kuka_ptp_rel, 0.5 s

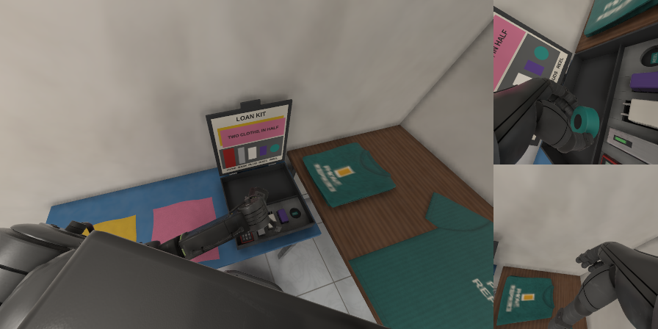R joints -25 147 55 74 118 -80 31, 530 -219 731, 0 0 -100, 100 0 0, 81, tips 13 -10 103, 18 89 104, 3 90 105, -11 90 102, -24 88 86. L joints 3 16 -48 112 -21 -79 43, 401 56 106, 6 16 -99, -99 9 -5, 36, tips 13 -14 104, 18 -63 105, 3 -63 106, -11 -56 102, -23 -59 92. Torso joints 865. Base. Head 16 54. Camera 123 19 745, 56 16 -81, 28 -96 0

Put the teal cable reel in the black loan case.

R: PTP_REL {A1 0.00, A2 0.02, A3 0.00, A4 0.05, A5 -0.01, A6 0.02, A7 0.05}
L: PTP_REL {A1 11.48, A2 -16.80, A3 -9.23, A4 -26.12, A5 -5.28, A6 0.85, A7 7.39}
L: GRIP(21.4)
